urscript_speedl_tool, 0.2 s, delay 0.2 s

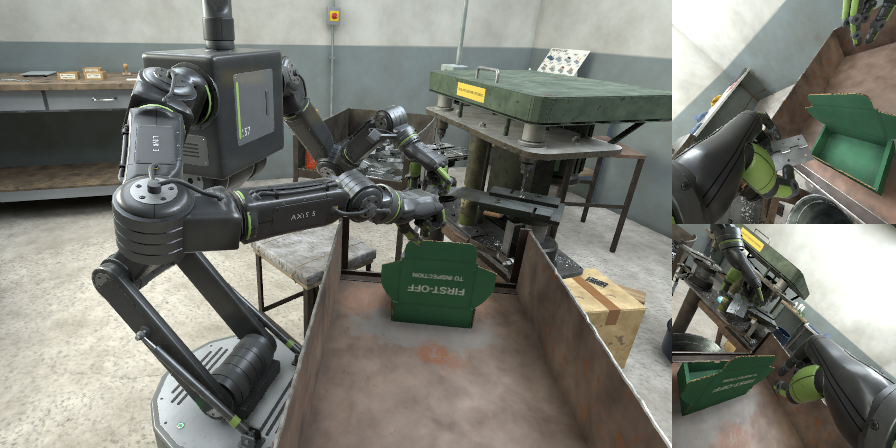R 174 366 764, 37 88 28, 71 -47 53, 0, tips 14 36 125, 16 58 126, 6 43 74, -10 40 66, -21 39 59. L 243 382 1014, 18 97 -15, -72 23 66, 26, tips 17 -19 107, 17 -76 107, 6 -45 64, -10 -42 57, -22 -41 52. Base. Camera 1253, 1 41 91, 100 -2 0

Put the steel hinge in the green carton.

speedl(in_tool([0.000, 0.000, 0.000, 0.00, 0.00, 0.00]), a=5) # right
rq_move(254) # right
set_thumb([0.000, 0.000, 0.000]) # right
set_index([0.000, 0.000, 0.000]) # right
set_middle([0.000, 0.000, 0.000]) # right
set_ring([0.000, 0.000, 0.000]) # right
set_little([0.000, 0.000, 0.000]) # right
speedl(in_tool([0.080, -0.051, 0.142, -0.18, -0.02, 0.09]), a=5) # left
rq_move(226) # left
set_thumb([0.000, 0.000, 0.000]) # left
set_index([0.000, 0.000, 0.000]) # left
set_middle([0.000, 0.000, 0.000]) # left
set_ring([0.000, 0.000, 0.000]) # left
set_little([0.000, 0.000, 0.000]) # left
set_base([0.000, 0.000, 0.00])
